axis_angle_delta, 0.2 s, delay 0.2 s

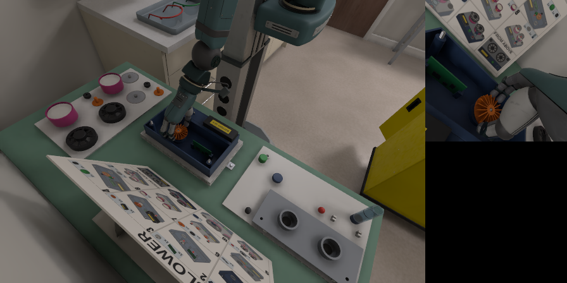R -47 -510 58, -11 0 -99, -8 -100 0, 51, tips 16 13 124, 24 79 126, 6 79 125. Base. Camera 244 -793 563, -29 50 -81, 82 57 6

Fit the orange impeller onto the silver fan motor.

position: 0.0 0.0 0.0; gripper: 6.0; thumb: 0.0 -0.6 0.0; index: 0.0 0.7 0.0; middle: 0.0 0.7 0.0
base: 0.0 0.0 0.0
